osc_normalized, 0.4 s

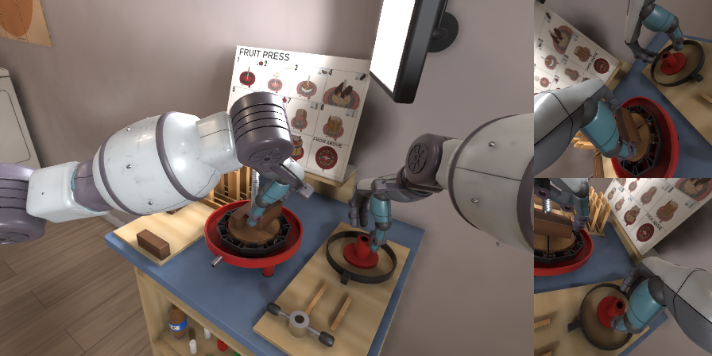R 838 -96 84, 0 0 -100, 66 75 0, 60, tips 22 18 153, 30 98 155, 6 99 155. L 701 77 135, -2 35 -94, -100 -6 0, 52, tips 21 -9 153, 21 -107 155, 9 -55 79. Base. Camera 273 -244 489, 70 54 -47, 63 -78 5

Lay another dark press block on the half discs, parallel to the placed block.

[0.000, 0.000, 0.000, 0.000, 0.000, 0.000, -0.01, 0.000, 0.000, 0.000, 0.000, 0.000, 0.000, 0.000, 0.000, 0.000, 0.011, 0.030, -0.067, -0.002, -0.001, 0.013, 0.38, 0.000, 0.000, 0.000, 0.000, 0.000, 0.000, 0.000, 0.000, 0.000, 0.000, 0.000, 0.000]
